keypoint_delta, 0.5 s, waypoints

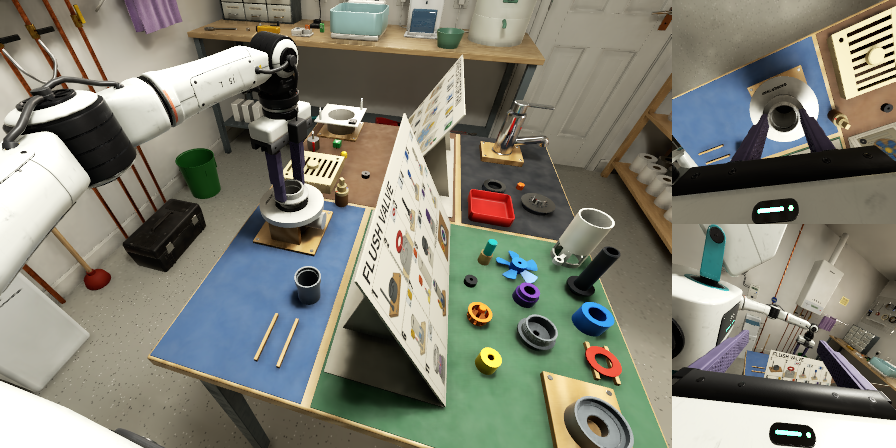R 258 73 32, -84 7 53, 50 -27 82, 128. L -99 403 542, 0 100 0, 49 0 87, 56. Base. Camera 527, 0 69 73, 100 0 0

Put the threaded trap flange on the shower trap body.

R500500500 L500515500495500492506500509 B500500500
